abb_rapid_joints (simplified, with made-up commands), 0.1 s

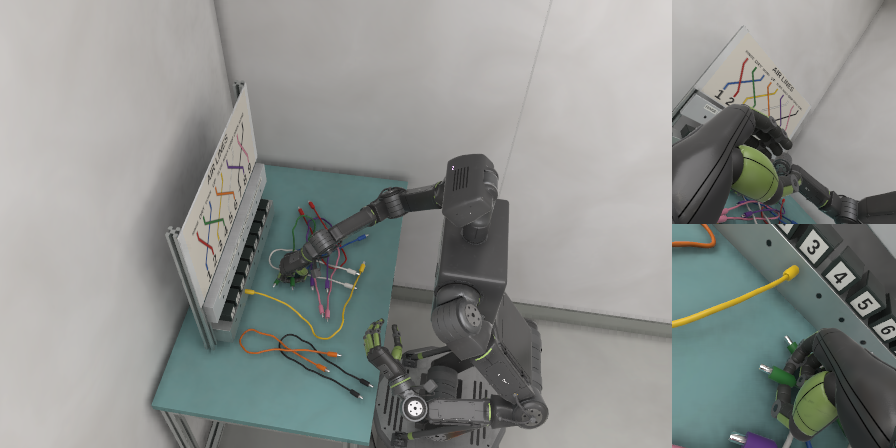R joints 43 23 -58 88 -157 67 -137, 551 -76 3, 0 1 -100, 98 19 0, 0, tips 17 36 105, 19 57 107, 6 44 67, -10 40 60, -21 40 54. L joints -48 14 29 135 143 -62 -31, 211 182 251, 8 -99 7, -86 -11 -51, 29, tips 15 -25 125, 21 -69 125, 4 -69 125, -12 -69 122, -27 -71 109. Torso joints 454. Base. Camera 154 1072 1746, 13 -63 -77, -98 -19 -2
T_ROB_R: MoveAbsJ [43.2,22.9,-57.5,87.9,-156.6,67.3,-137.2], v10, fine, tool0;
T_ROB_R: g_MoveTo 0.0;
T_ROB_R: Set_thumb [17.1,36.0,104.7];
T_ROB_R: Set_index [18.5,57.3,107.1];
T_ROB_R: Set_middle [6.2,43.5,66.9];
T_ROB_R: Set_ring [-9.7,40.2,59.9];
T_ROB_R: Set_little [-21.1,39.7,54.1];
T_ROB_L: MoveAbsJ [-48.0,14.0,29.0,134.7,142.6,-62.0,-31.3], v10, fine, tool0;
T_ROB_L: g_MoveTo 29.1;
T_ROB_L: Set_thumb [15.3,-24.9,124.5];
T_ROB_L: Set_index [21.0,-68.8,125.3];
T_ROB_L: Set_middle [4.1,-69.1,125.2];
T_ROB_L: Set_ring [-12.4,-69.3,121.7];
T_ROB_L: Set_little [-27.4,-71.4,109.3];
Set_torso [454.3];
Set_base [0.0,0.0,0.0];

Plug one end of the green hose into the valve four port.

T_ROB_R: MoveAbsJ [44.5,22.7,-57.4,88.9,-155.8,69.2,-137.0], v100, fine, tool0;
T_ROB_R: Set_thumb [20.8,58.3,90.9];
T_ROB_R: Set_index [23.5,34.3,90.1];
T_ROB_R: Set_middle [6.2,43.5,64.4];
T_ROB_R: Set_ring [-9.7,40.7,58.1];
T_ROB_R: Set_little [-21.1,40.6,52.6];
T_ROB_L: g_MoveTo 29.3;
T_ROB_L: Set_thumb [15.4,-24.6,124.6];
T_ROB_L: Set_index [21.0,-68.6,125.8];
T_ROB_L: Set_middle [4.1,-69.3,125.3];
T_ROB_L: Set_little [-27.3,-71.0,109.1];
